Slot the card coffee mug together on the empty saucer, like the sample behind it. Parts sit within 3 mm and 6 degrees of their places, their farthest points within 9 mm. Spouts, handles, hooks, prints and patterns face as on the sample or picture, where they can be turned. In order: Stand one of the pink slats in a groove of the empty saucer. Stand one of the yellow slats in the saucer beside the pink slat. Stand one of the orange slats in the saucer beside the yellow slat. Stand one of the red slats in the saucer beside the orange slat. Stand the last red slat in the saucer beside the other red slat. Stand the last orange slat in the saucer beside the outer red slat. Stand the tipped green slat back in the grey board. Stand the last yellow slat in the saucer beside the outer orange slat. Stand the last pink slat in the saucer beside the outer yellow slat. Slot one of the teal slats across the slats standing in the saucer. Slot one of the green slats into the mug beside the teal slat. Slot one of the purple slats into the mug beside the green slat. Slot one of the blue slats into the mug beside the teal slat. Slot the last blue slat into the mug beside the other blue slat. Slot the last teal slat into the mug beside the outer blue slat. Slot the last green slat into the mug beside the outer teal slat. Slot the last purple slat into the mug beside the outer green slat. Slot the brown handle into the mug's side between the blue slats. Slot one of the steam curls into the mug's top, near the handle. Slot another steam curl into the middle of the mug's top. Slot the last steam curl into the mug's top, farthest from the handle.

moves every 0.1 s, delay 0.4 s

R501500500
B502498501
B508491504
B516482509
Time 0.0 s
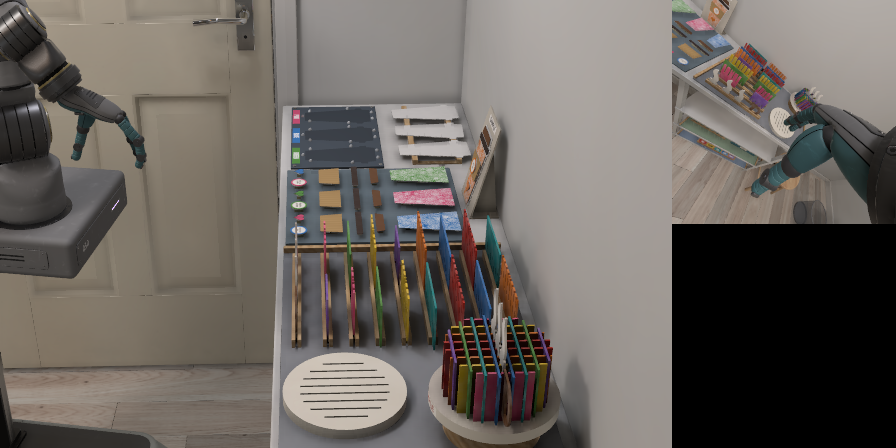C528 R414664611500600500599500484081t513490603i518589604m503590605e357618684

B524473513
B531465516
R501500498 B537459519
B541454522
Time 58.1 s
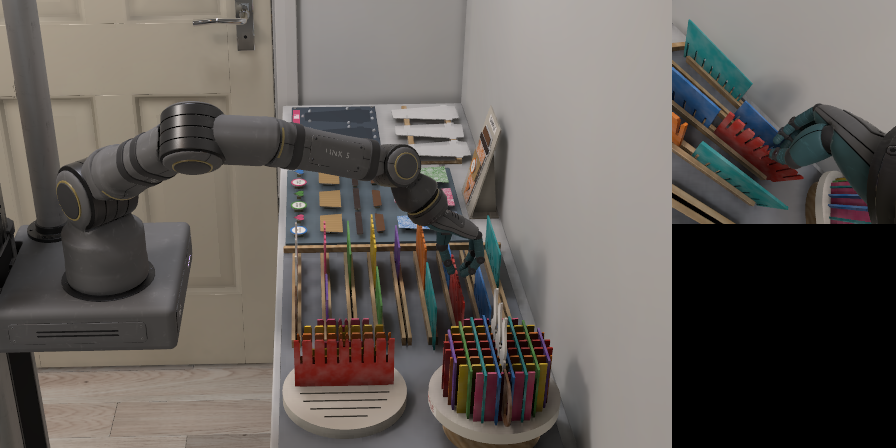C528 R546716617500600500600500502006t513530604i518549605m503549605e449647589

R500514500e503506498
R500520500
R500520500
R500515499
hold
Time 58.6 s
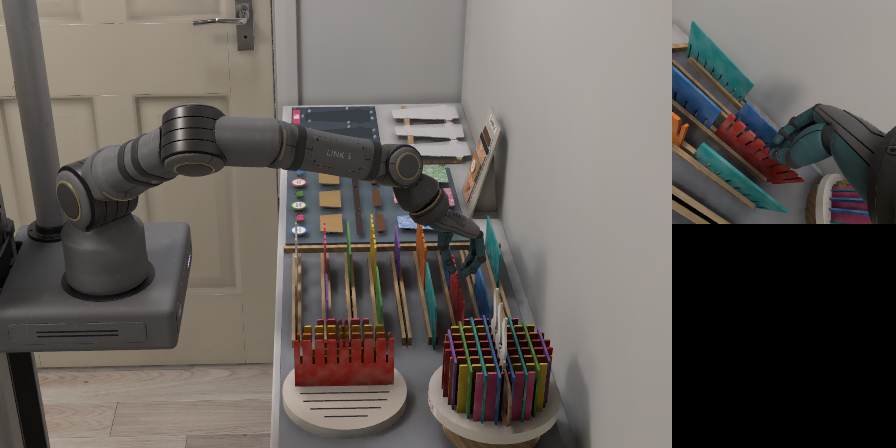C528 R547717617500600500600500503008t513529604i518550605m503550605e450648589

hold
hold
hold
Rt501508500i500493500m500494501
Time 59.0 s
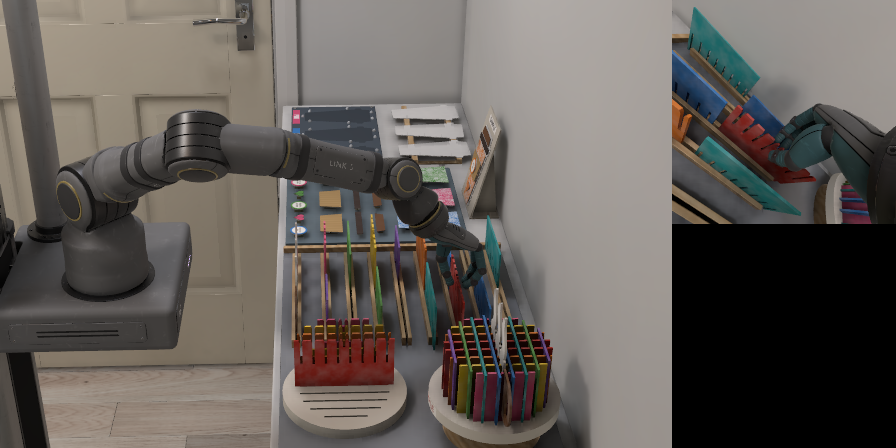C528 R547723617500600500600500503012t513527604i517552605m503552605e451650589

Rm500492499
Ri500493499
Rt500503499
Rt500504499i500496499m500496498
Rt500506497i500495498m501495497
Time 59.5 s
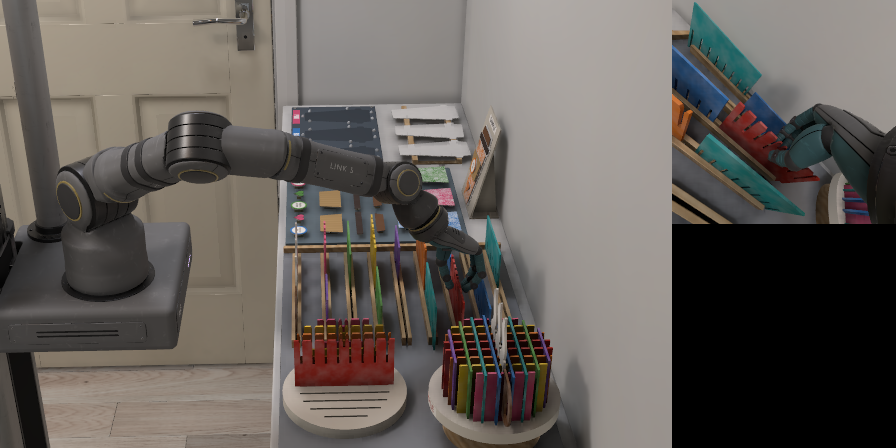C528 R547723617500600500600500503003t513532605i517547605m503547606e451650589

Rt500508496i500493497m501494496
Rt500510495i500493497m501494496
Rt501512495i500493497
Rt501514495
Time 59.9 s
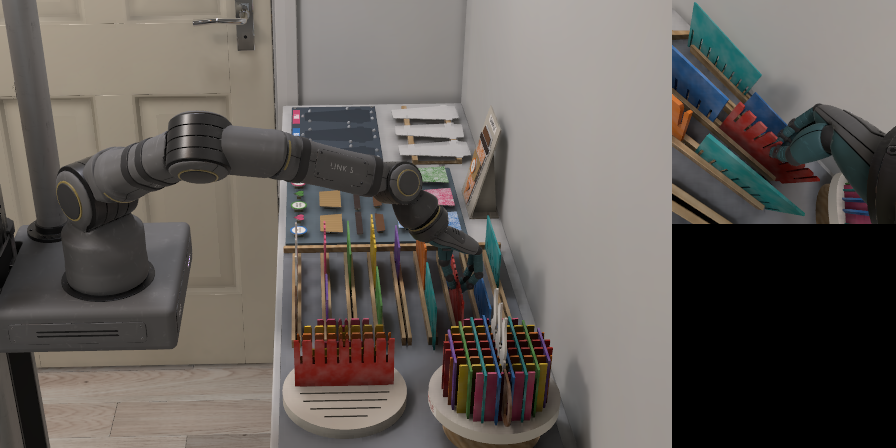C528 R547723617500600500600500503000t513532605i517545605m503545605e451650589

hold
hold
R500490500
R500478500
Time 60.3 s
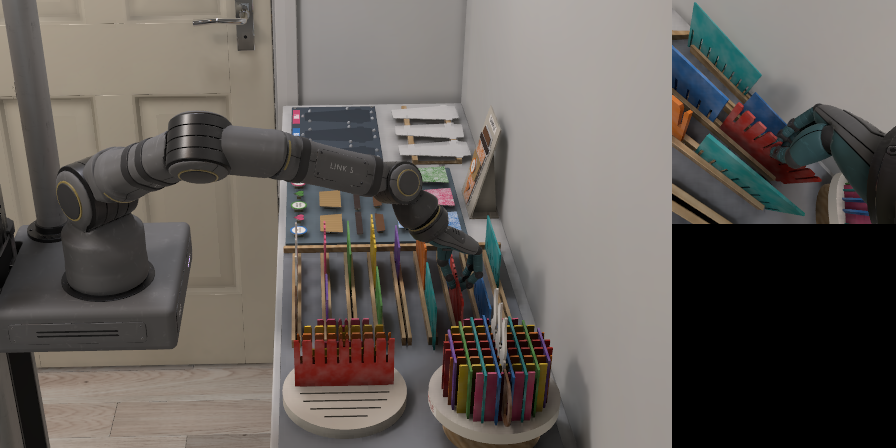C528 R547723617500600500600500503000t513533604i519543604m504543603e451650589

R500461500
R499449499500501500500
R494443493500506500500e483480501
R488445487500512500500
R481457480500518500500
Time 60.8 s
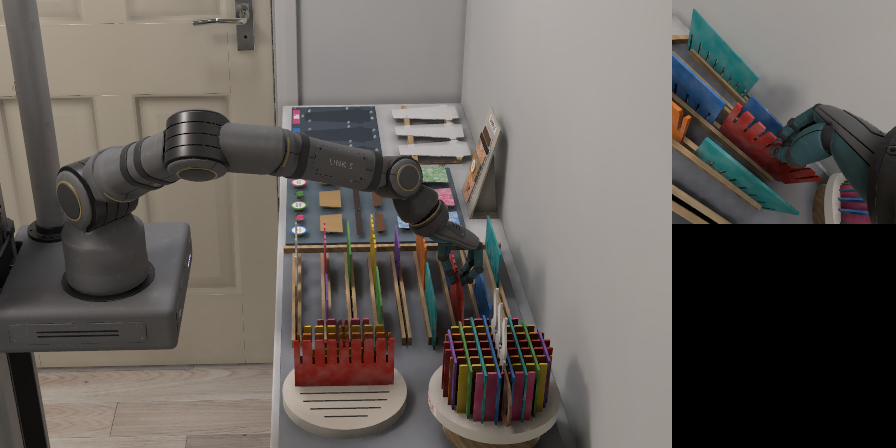C528 R547716617500600500600500502000t513533604i519543604m504543603e450648589

R477471476500522500500
R475482473500525500500
R474488471500526500500
R474491471500526500500
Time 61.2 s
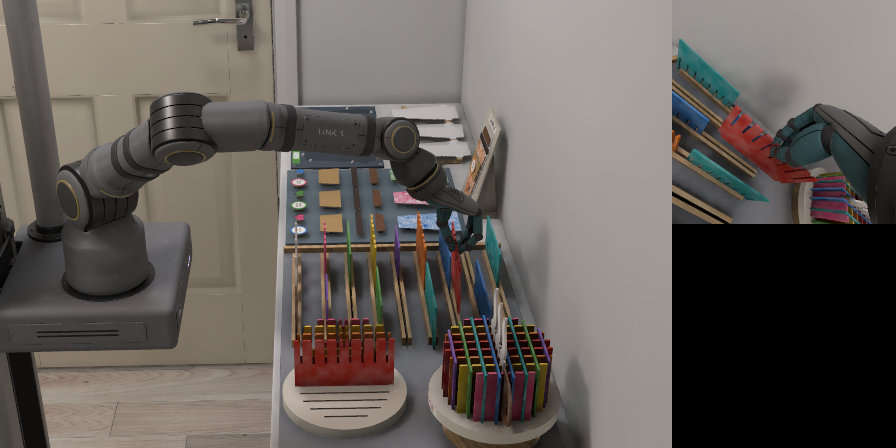C528 R543700613500600500599500490000t513533604i519543604m504543603e444641590

R473493471500526500500e479482512
R473495470500526501500e481484511
R474496471500526501500e483486511
R474498471500526501500e486487512
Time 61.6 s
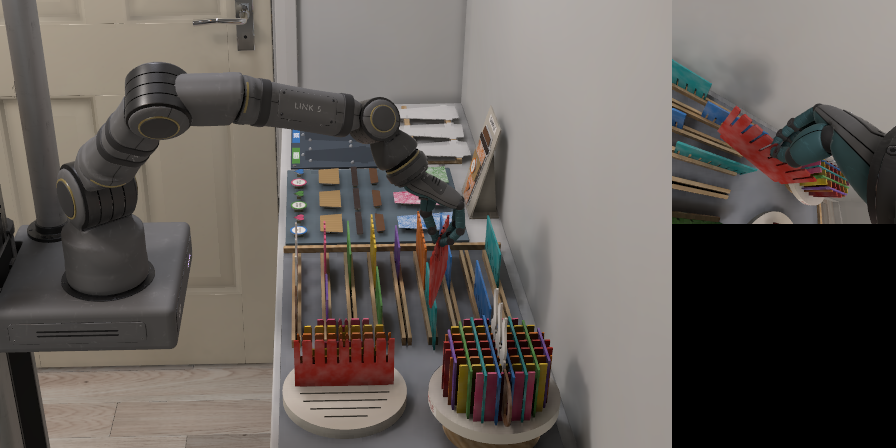C528 R536696606500600500594500466000t513533604i519543604m504543603e436633594

R474499471499527500500e487489512
R473500471499527500500
R474500471499527500500
R474500471500526500500
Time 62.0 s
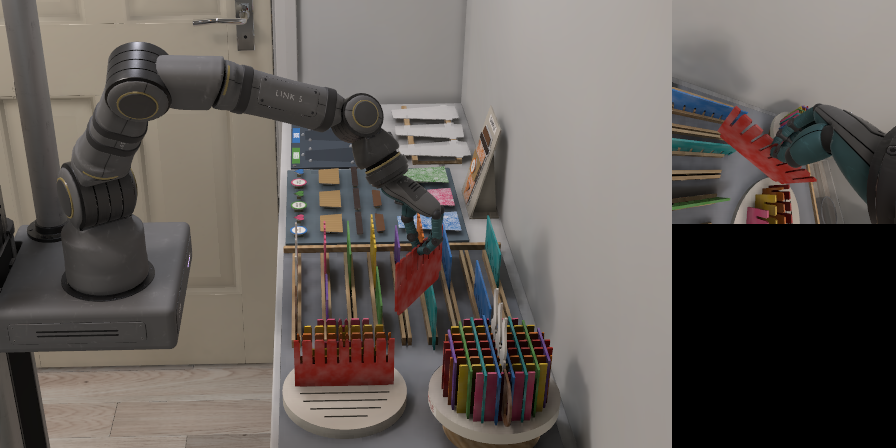C528 R526695595500600501579500438000t513533604i519543604m504543603e430628597

R474500471500526501500
R474500471500526501500
R474501471500526501500
R474501471500526500500
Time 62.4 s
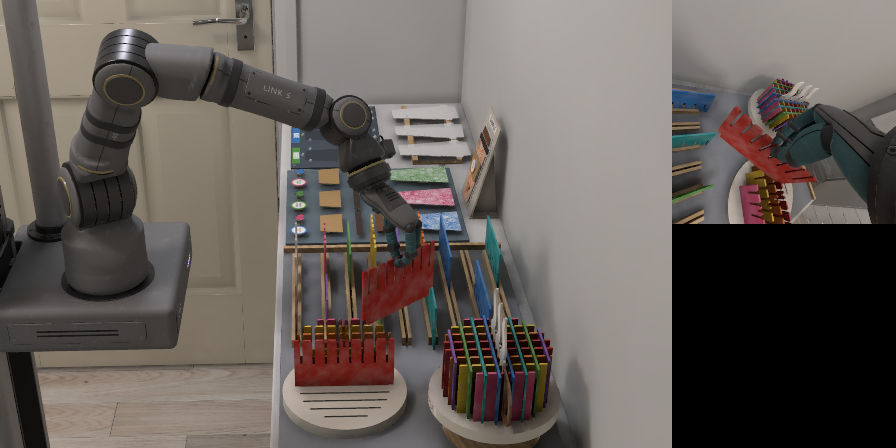C528 R518695586501600500558500418000t513533604i519543604m504543603e426625601

R474501472500526500500
R474500472499526500500
R476500474499524500500
R480500478500520501500
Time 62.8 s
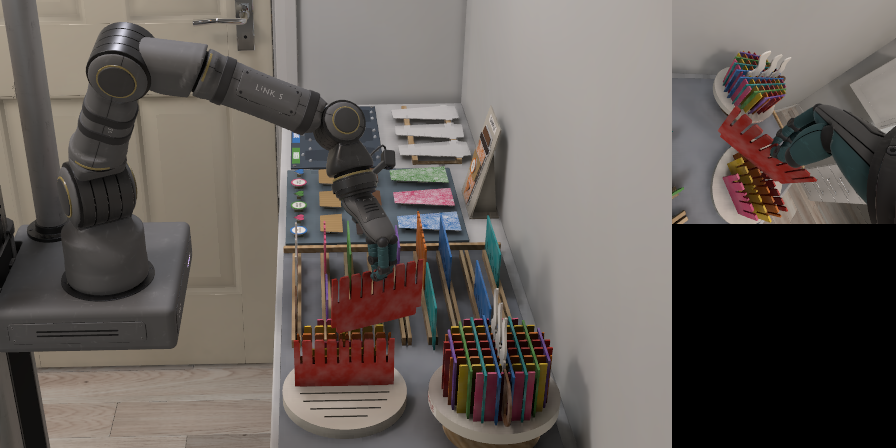C528 R511695578500600500536500407000t513533604i519543604m504543603e425624603

R485500484500515501500
R491500490
hold
R499500498500502500500
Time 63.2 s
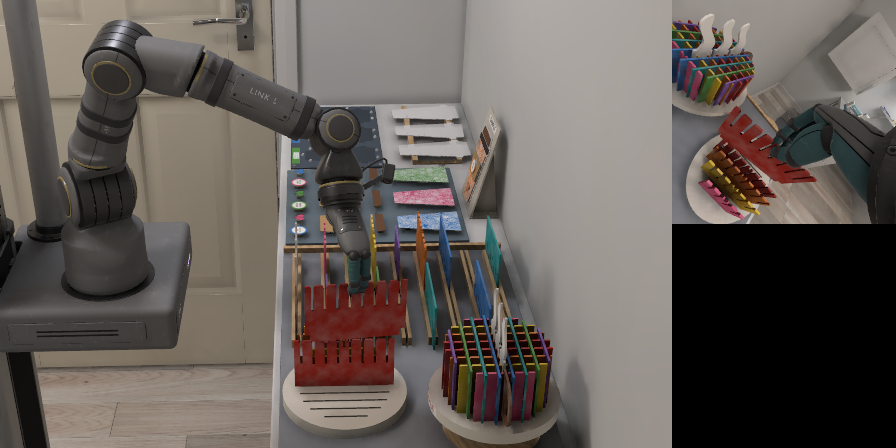C528 R503696569500600500508500400000t513533604i519543604m504543603e424623603

R500500499
hold
hold
hold
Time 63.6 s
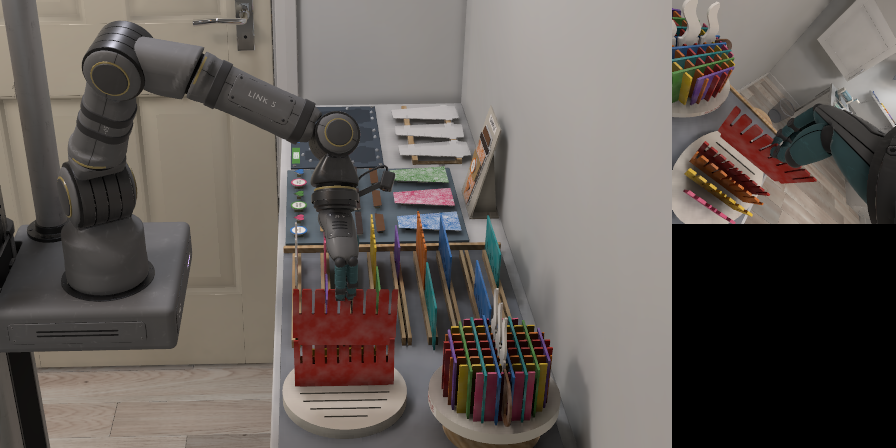C528 R501696567500600500502500400000t513533604i519543604m504543603e424624603

hold
R501500500
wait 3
R499504499502500498500
R499510497504500497500e496501495
R498522497504500497500e499503491
R499533497e504506487
R499541498502500499500e509509485
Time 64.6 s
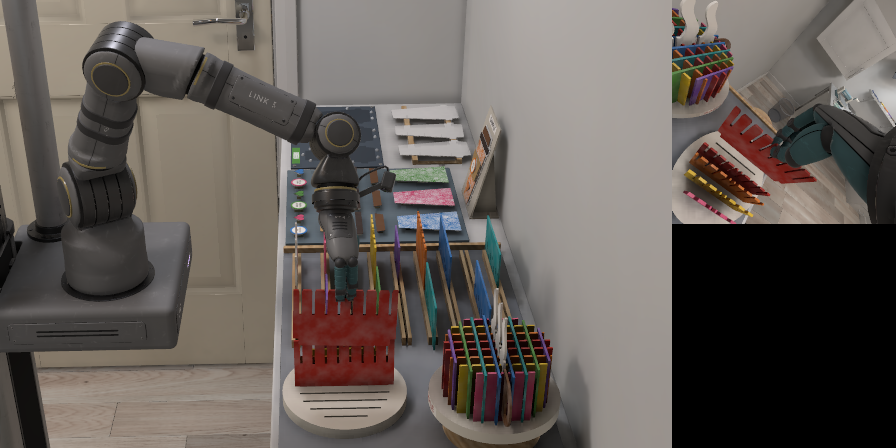C528 R501696567500600500502500400000t513533604i519543604m504543603e424624603

R500544499501500499500e512511485
R500539500e512510487
R500530501e510509490
R500519501
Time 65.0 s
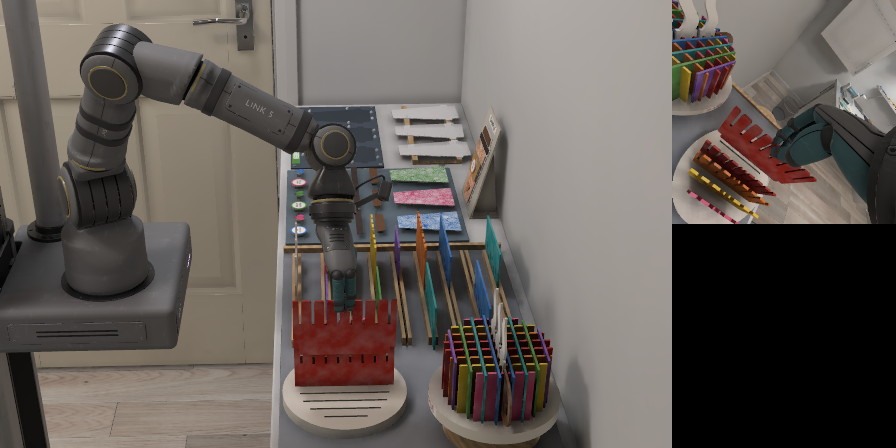C528 R501703567503600504502504400000t513533604i519543604m504543603e425625599

hold
hold
hold
hold
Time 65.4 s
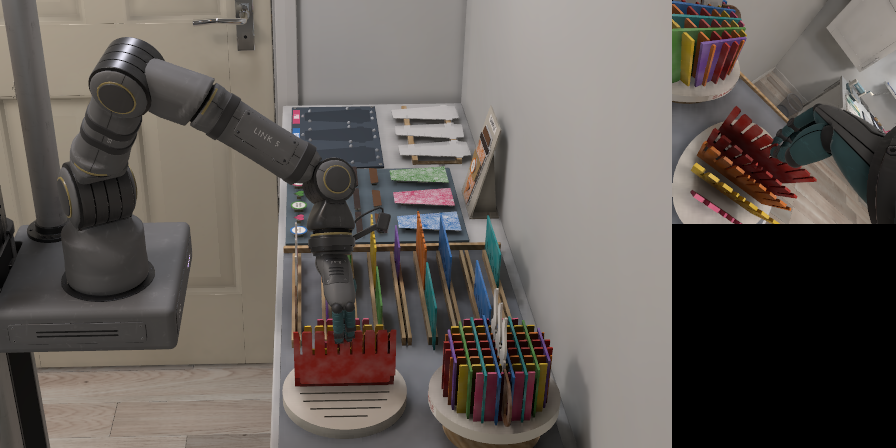C528 R501715567503600504502504400000t513533604i519543604m504543603e428628596

R500501499
hold
R500504499
R501506500
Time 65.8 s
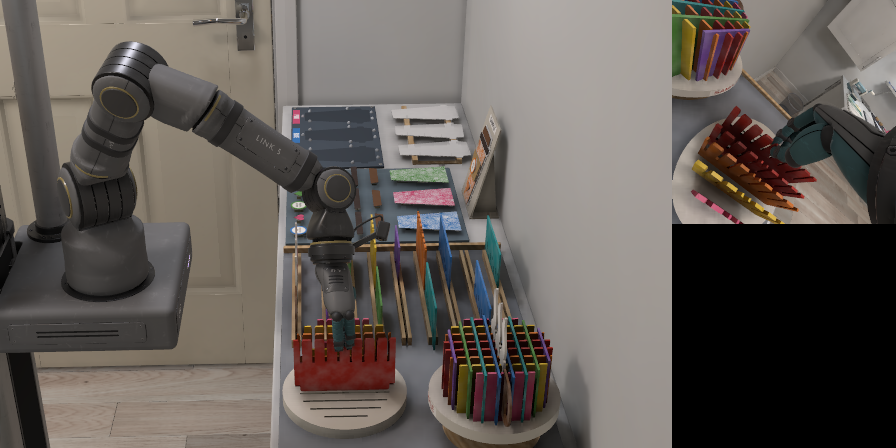C528 R501716567503600504502504400000t513533604i519543604m504543603e428628595

R501509500
R500509500
R500509500
R500509500
R501508500t499503500i498501500m499501501
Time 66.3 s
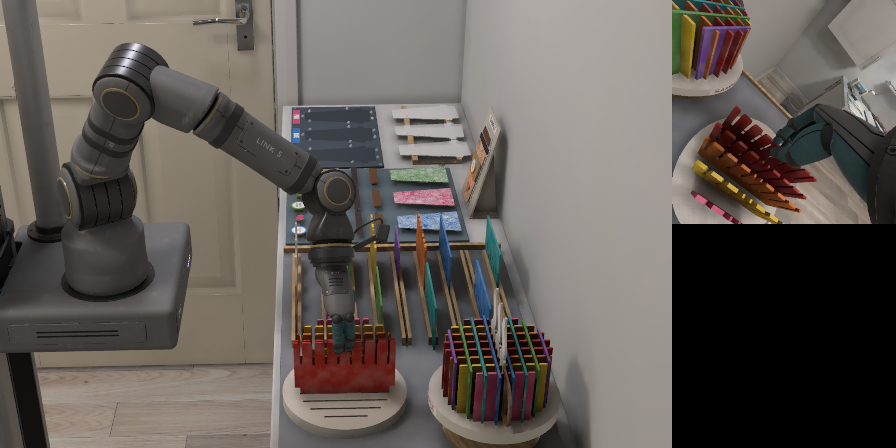C528 R501718567504600504502504400000t513533604i519543604m504543603e429629595

Rt500504500m498501503
Rt500507499m498502503
Rt501509498i498499500m498500502
Rt501510498i499497500m499498500
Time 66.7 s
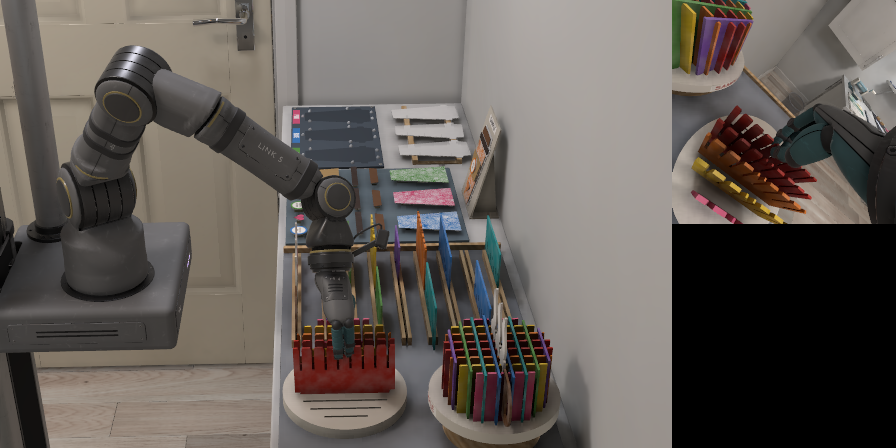C528 R501720566504600504502504400000t513532604i519543604m504544603e430630594

Rt501509497i500494499m501496497
Rt501507498i500495499
Rt500502499i500498499m501499499
Rt500499500i500501500m499501501
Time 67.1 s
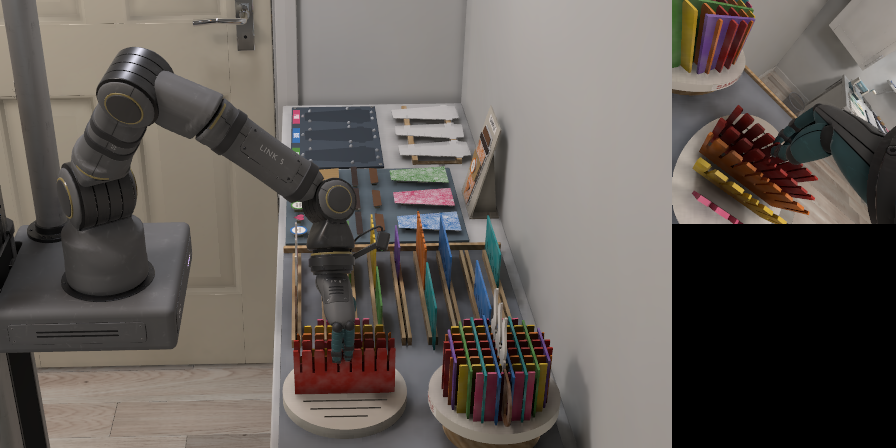C528 R501720567504600504502504400000t512535605i516546605m501546607e430630594

Rt500499500i500502500m499502501
Rt500498500i500503500m499503501
Rt500498499i500503499m500503500
Rt500497500
Rt500498500i500501500
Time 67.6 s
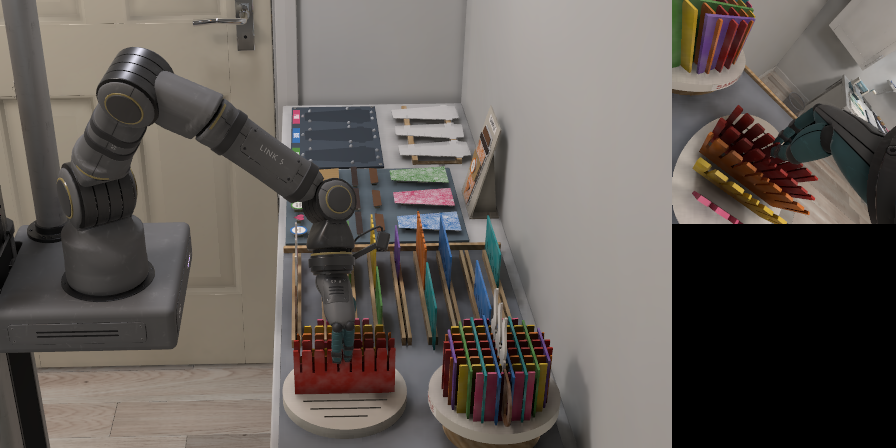C528 R501721567504600504502504400001t512533605i516547606m502547606e430630594

Ri500499500
R500499500i501499501m501500500
R500497501t501499500i501499500m501499499
R500490505m501499499
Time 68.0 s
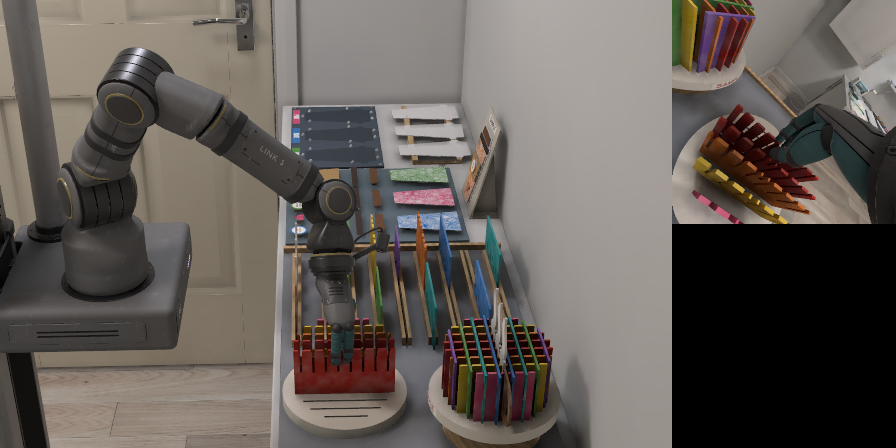C528 R501721567503600504502504400006t512531605i516549605m502550606e430630594

R501482511500499500500m501499499
R505478522500494500500
R510479532500488500500
R515483541499482500500
R518487546499478500500e497493513
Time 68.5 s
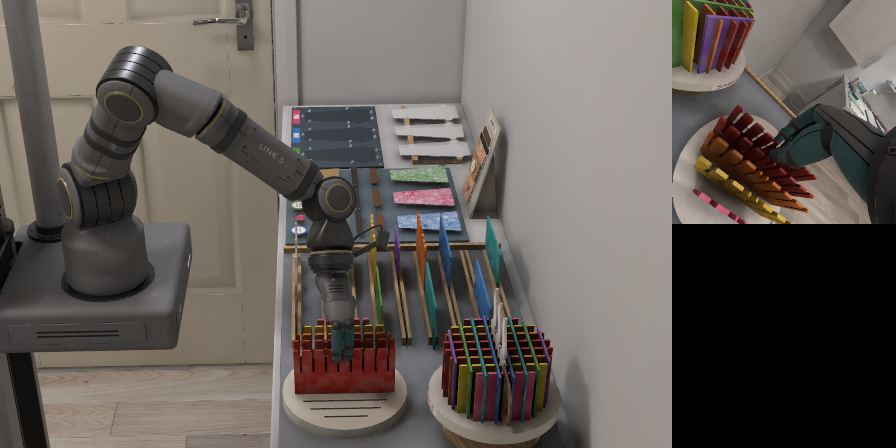C528 R501719568503600504502504400006t513530605i517548605m503549605e429629595

R519490549499475500500e498495510
R520491549499474500500
R520493550499474500500
R520495550499474500500
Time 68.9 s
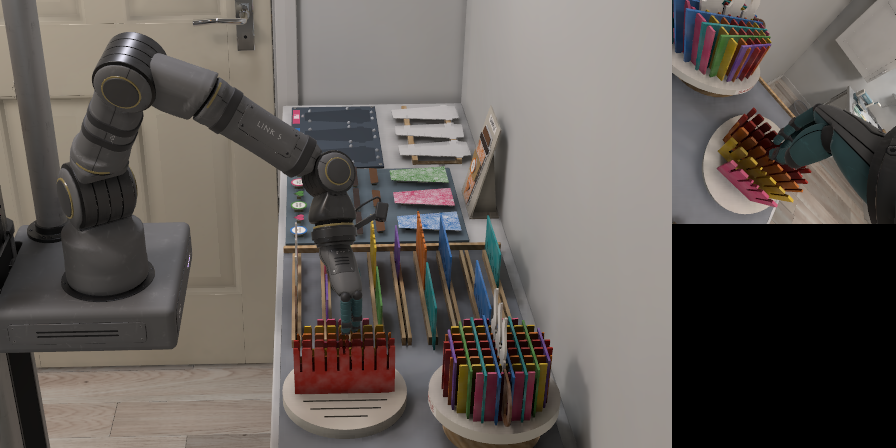C528 R505712581503600504521503402006t513530605i517548605m503549605e428626600

R521497550500474500500
R521499550500474500500
R521501549500474500500e511505499
R521503549499473500500e514507497
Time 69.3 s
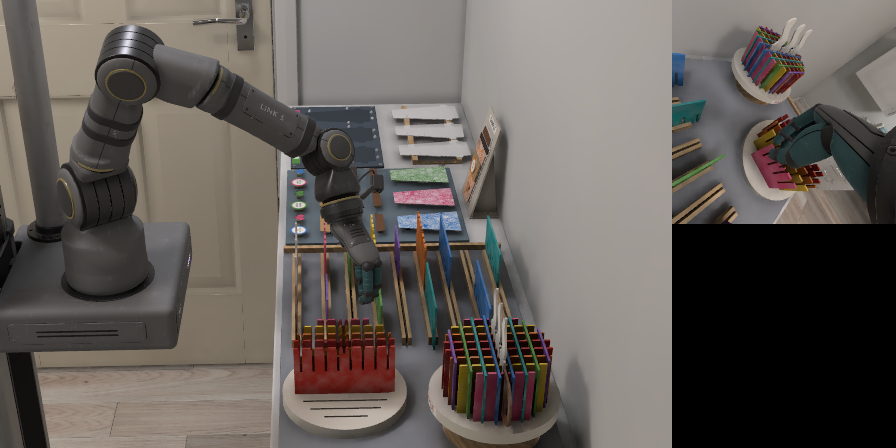C528 R511710596501600503548502412006t513530605i517548605m503549605e428625603

R521504550499473500500e516509496
R520505550499473499500e518510497
R520506550499474499500
R520506550500474499500
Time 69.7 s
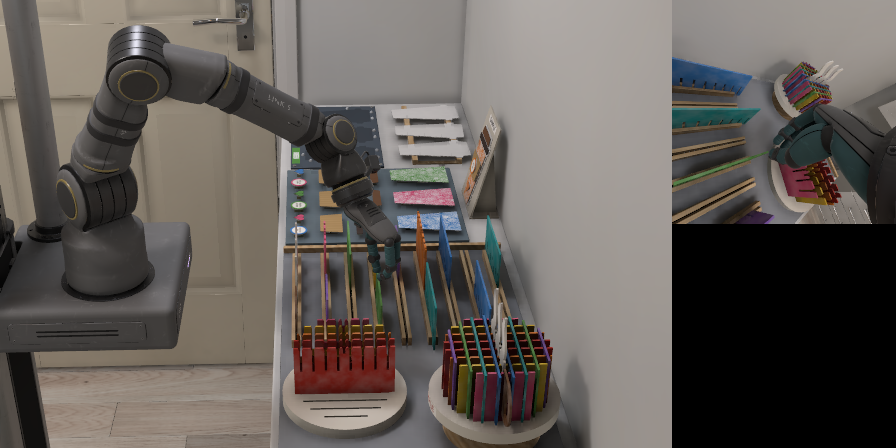C528 R517710610500600503568502427006t513530605i517548605m503549605e431626603

R521507549500474500500
R521507549500474500500
R520507550499474500500
R520507549499474499500e526520502
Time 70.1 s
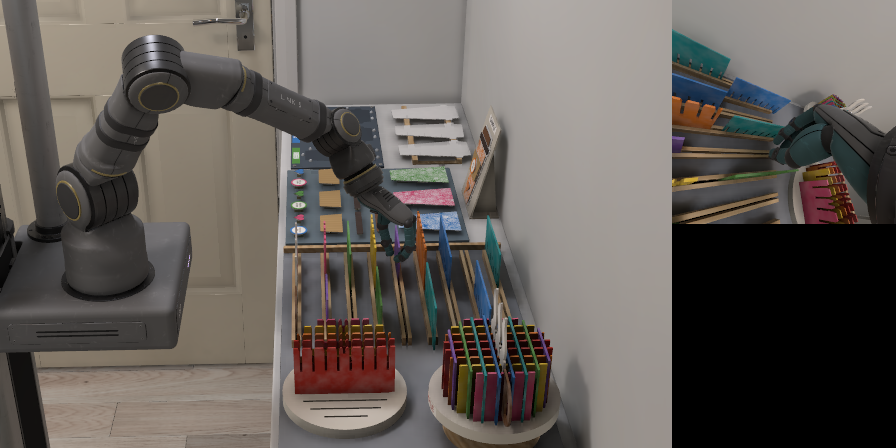C528 R524712628500600502588501452006t513530605i517548605m503549605e437630603

R519506548499474499500
R519506545500476499500
R515505537500480500500
R512504528500485500500
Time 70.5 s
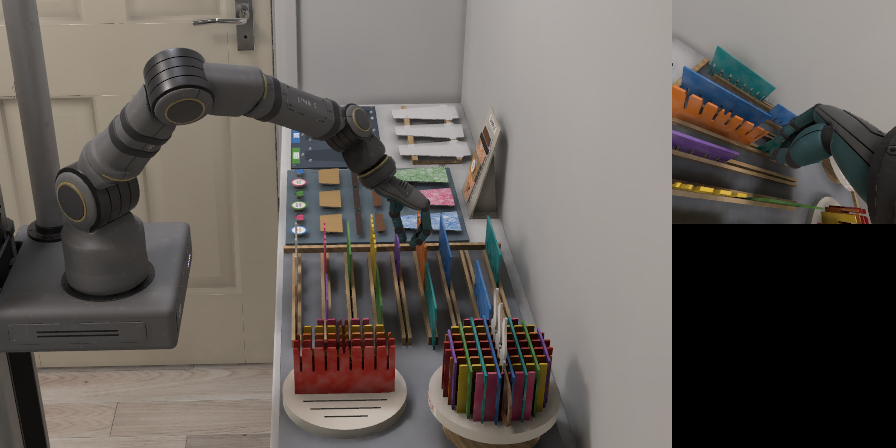C528 R530715644500600500598500479006t513530605i517548605m503549605e445635604

R507502517500491500500
hold
hold
hold
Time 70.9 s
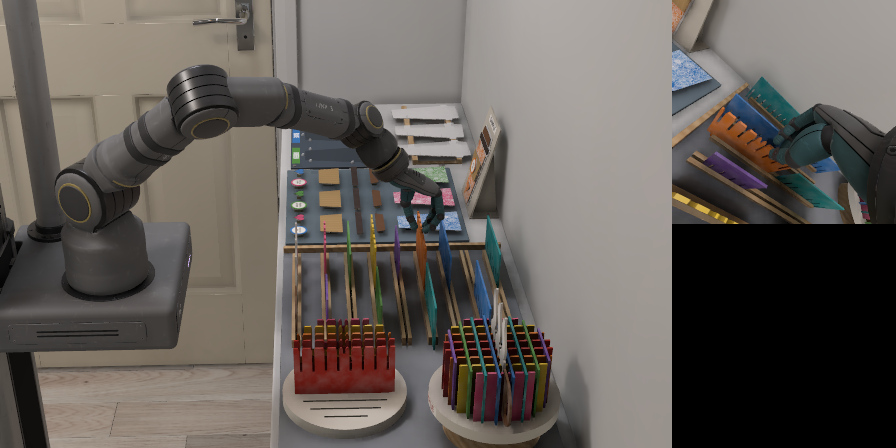C528 R535716655500600500600500500006t513530605i517548605m503549605e452641605

hold
R499507499t500497500i500503500m500503500
R499514499
R499519499
R499519500
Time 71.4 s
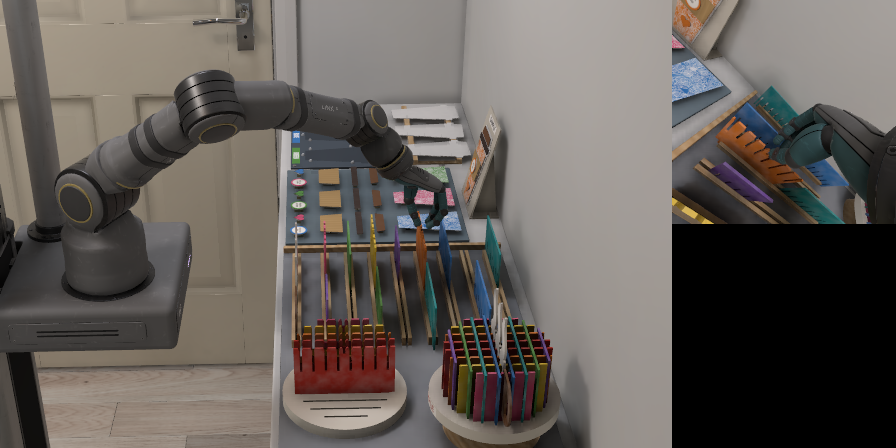C528 R535716657500600500600500502006t513530605i517548605m503549605e453642605

R499514500
hold
R500503499
hold
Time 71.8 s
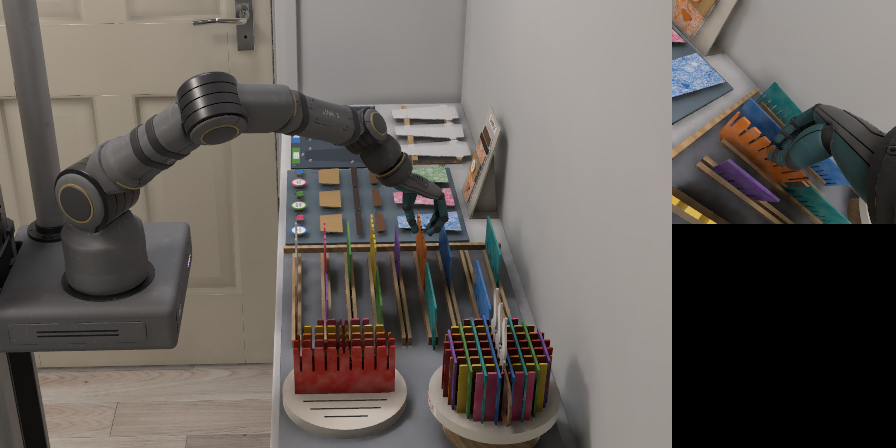C528 R535722657500600500600500503012t513527605i517551605m503552605e454643606

hold
hold
Rt501508499i500492499m500492498
hold
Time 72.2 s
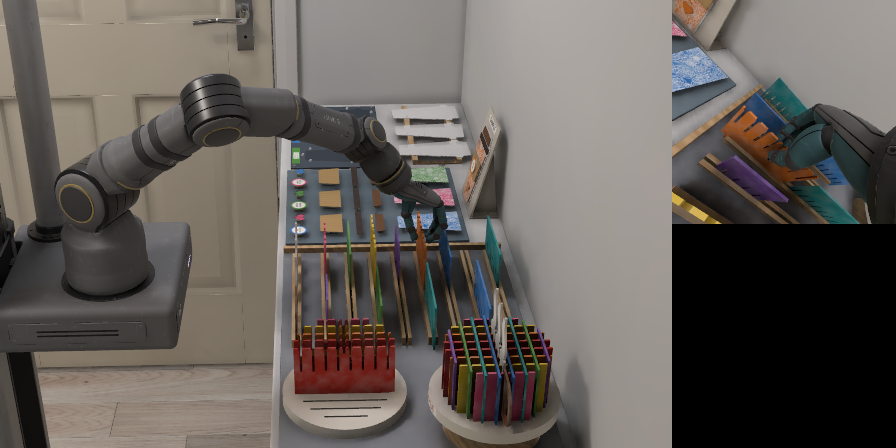C528 R535723656500600500600500502012t513527605i517551605m503552605e455644606

Rm500493499
hold
Rt500505499i500496499m500497500
Rt500507499i500495499m501496499
Rt500510498i500494499m501496499
Rt500512497i500494498m501495498
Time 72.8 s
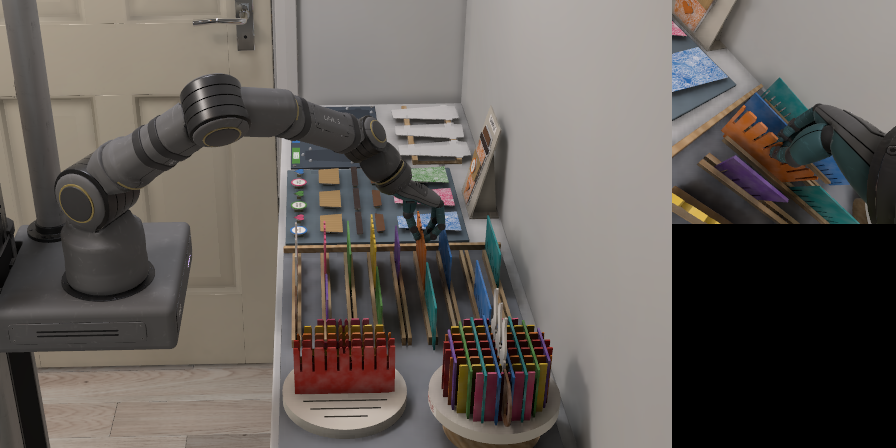C528 R535723656500600500600500502000t513532605i518545605m503545604e455644606

Rt500514495m500495497
Rt500515494i499497498m500495496
hold
hold
Rt498501499i500498499m499498499
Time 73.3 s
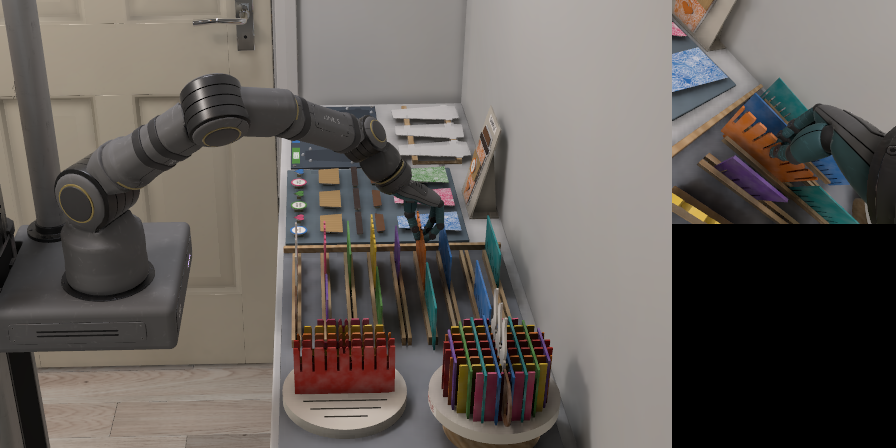C528 R535723656500600500600500502000t513533605i518544605m504544605e455644606

Rt498500498i500496498m499497499
R500498500i500494497m499495498
R500490500t499504497i499493497m500494498e498499496
R500479500t500508497
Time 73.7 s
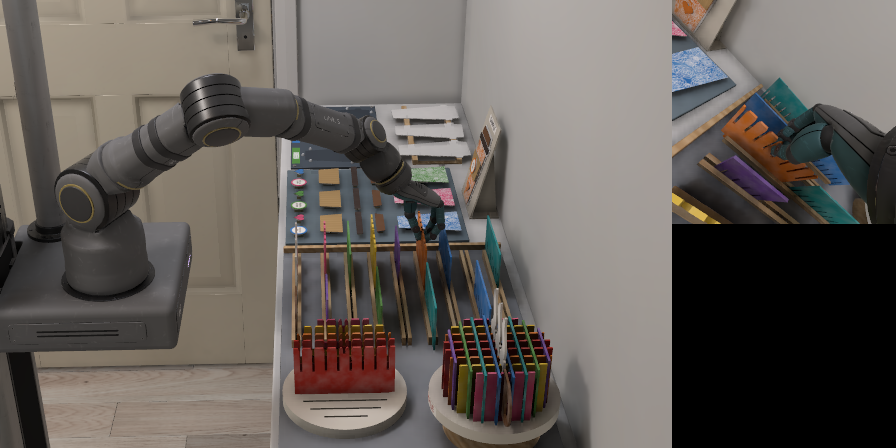C528 R535723656500600500600500502000t513534605i518546605m504545604e455644606

R500464499t501512497
R500450499
R500439498
R498434495500502500500e482483497
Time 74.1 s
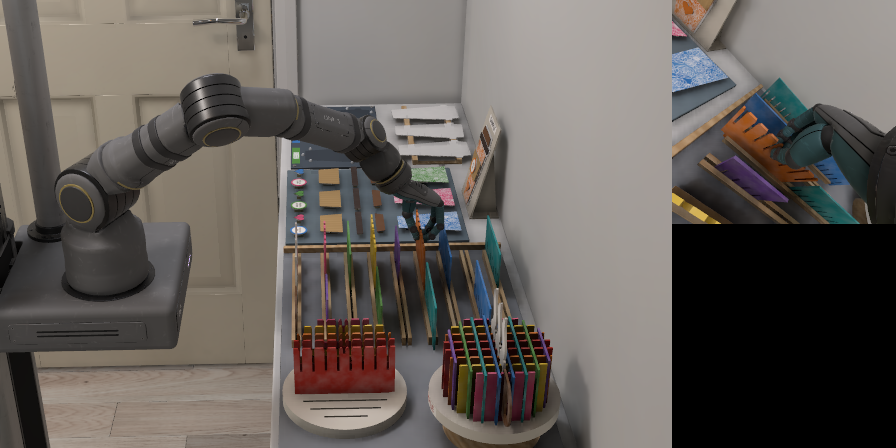C528 R535721657500600500600500502000t512531604i517542603m503542604e454643606

R494442483500508500500
R488455470500514500500i501501501m501502500
R484473457500520500500m502503499
R482487451500524500500i502500501
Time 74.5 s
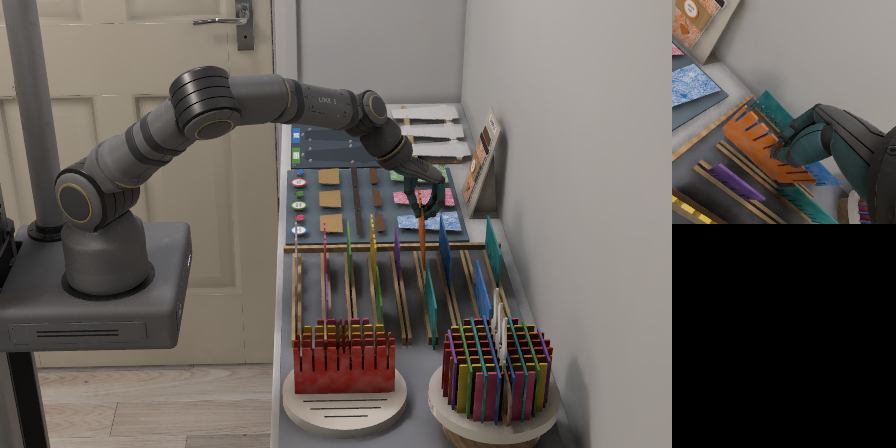C528 R535704656500600500600500502000t512532604i517543604m503543604e450638605

R481496448500525500500i501497499m502499497e471482497
R481500447500526501500i500494497m500495497
R481502446500526501500i498493497m499491497
R481502446500526501500
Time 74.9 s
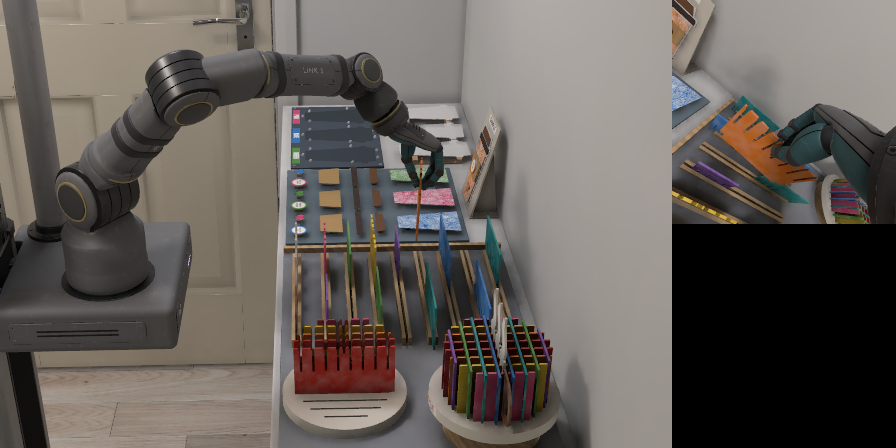C528 R531693645500600500599500484000t512535604i519547606m504547604e440631603

R481502446499526500500
R480502446499526500500i499498499m499498500
R481502446499526500500i499496499e482492504
R481502446500526500500i499494498m500497501e485494502
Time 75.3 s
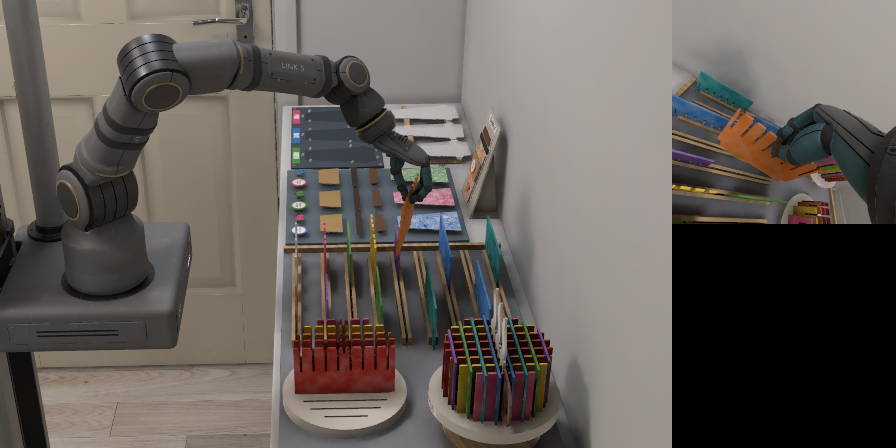C528 R526693631500600500592500460000t512534604i519545605m504546604e432627603

R481502447500526501500i499492496m500496499e488496501
R481502447500526501500i500491496m501494498e490497501
R481502447500525500500i500491496m501493495e492498500
R480502446499525500500
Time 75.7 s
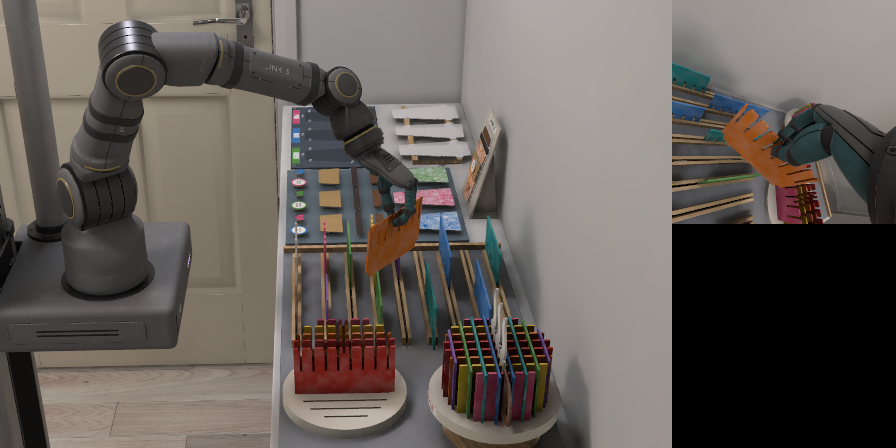C528 R519694612500600500575500434000t512534604i517546605m503546605e426623605

R480502447499525500500
R480502447500526501500
R481502447500526500500
R481502447500526500500
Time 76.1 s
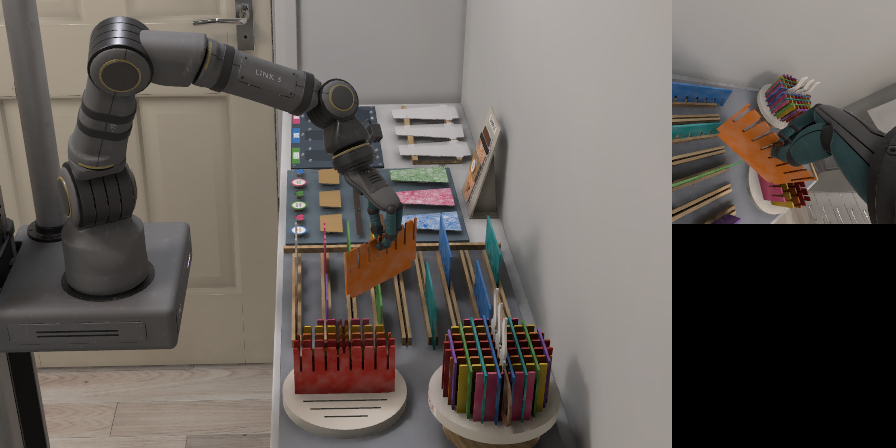C528 R514694597500600500557500418000t512533604i518544604m504544604e423623605

R482501448499525500500
R483502452499523501500e503507484
R486501460500519501500
R489501470500514500500
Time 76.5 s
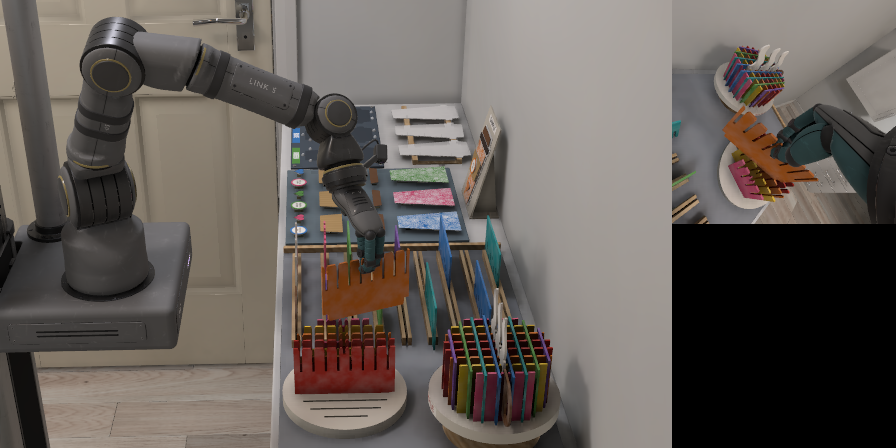C528 R507695579500600500528500404000t512532604i518543604m504543604e423623603

R494501482500509500500
R497500491
hold
hold
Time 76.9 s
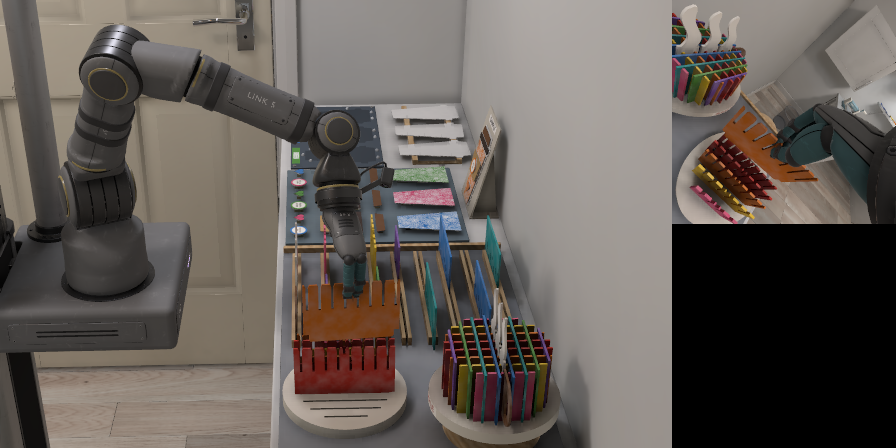C528 R502696565500600500506500400000t512532604i518543604m504543603e424625599

hold
R500504498502499499500
R499510497505499499500
R499522496506499499500
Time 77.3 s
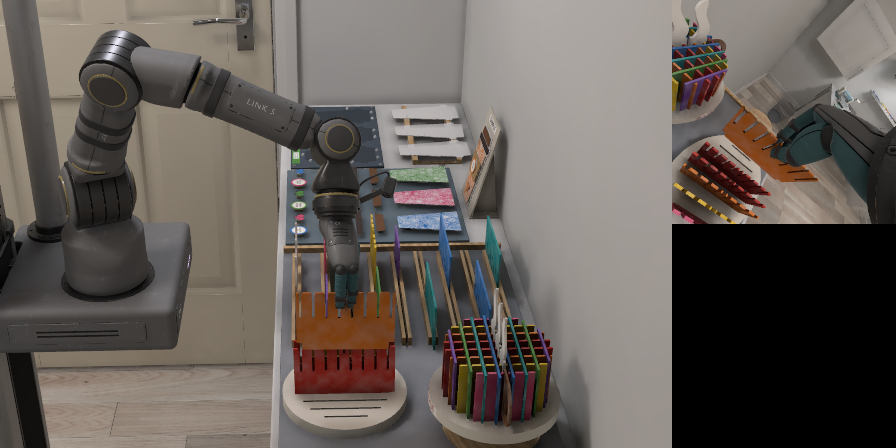C528 R501696563500600500502500400000t512532604i518543604m504543603e424625598

R499534497
R500544498
R500548500e512513483
R500543500
R500535500
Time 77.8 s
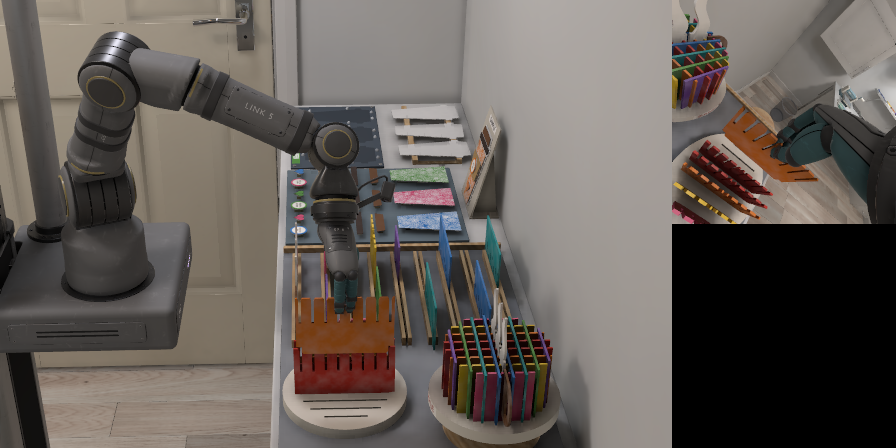C528 R501700562501600505503505400000t512532604i518543604m504543603e424626596

R500522500
hold
hold
hold
